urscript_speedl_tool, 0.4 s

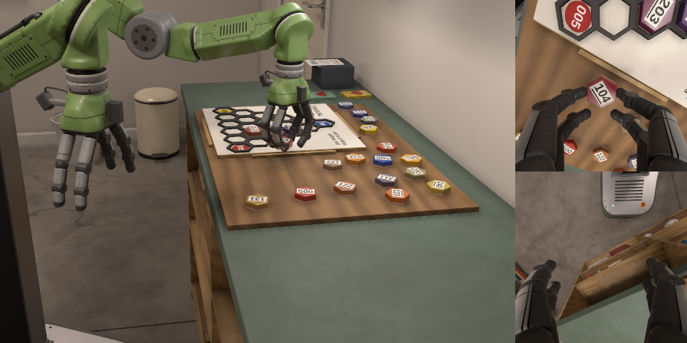R -247 407 885, 0 100 0, 31 0 95, 126, tips 18 -74 147, 18 74 147, -18 74 147, -18 -74 147. L 73 485 1277, 0 100 0, 79 0 62, 39, tips 18 28 146, 18 -27 147, -18 -23 146, -18 23 146. Base. Camera 554, 1 40 92, 100 -2 0

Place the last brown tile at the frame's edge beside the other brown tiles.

speedl(in_tool([0.000, 0.000, 0.000, 0.00, 0.00, 0.00]), a=5) # right
rq_move(0) # right
set_thumb([0.000, 0.000, 0.000]) # right
set_index([0.000, 0.000, 0.000]) # right
set_middle([0.000, 0.000, 0.000]) # right
set_ring([0.000, 0.000, 0.000]) # right
speedl(in_tool([0.178, -0.008, -0.002, 0.01, -0.01, 1.58]), a=5) # left
rq_move(206) # left
set_thumb([0.000, 0.000, 0.000]) # left
set_index([0.000, 0.000, 0.000]) # left
set_middle([0.000, 0.000, 0.000]) # left
set_ring([0.000, 0.000, 0.000]) # left
set_base([0.000, 0.000, 0.000])
